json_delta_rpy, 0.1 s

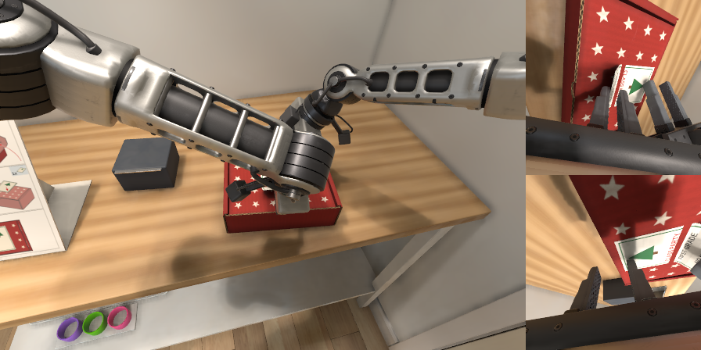R 539 -70 89, 9 57 -81, -100 6 -7, 38. L 431 -72 98, 53 0 -84, 84 0 53, 12. Base. Head -5 48. Camera 118 -7 483, 67 -6 -74, -9 -100 0

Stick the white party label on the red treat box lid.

{"left": {"position": {"x": -0.9, "y": 0.1, "z": 0.3}}}
